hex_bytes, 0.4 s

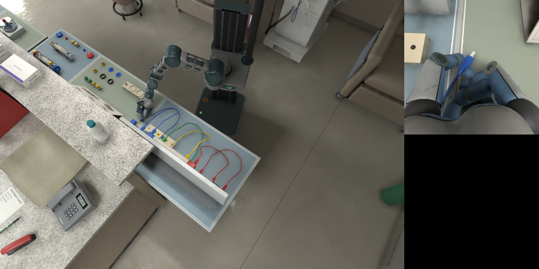R -468 1460 807, -40 73 -56, -30 47 83, 7, tips 0 -32 162, -17 0 124, 0 -6 143, 23 0 95. Base. Camera 2247, -3 91 41, 100 3 0

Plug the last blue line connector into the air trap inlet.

800800800800800800FFF8008E37D4800800800800824846800800800800800800
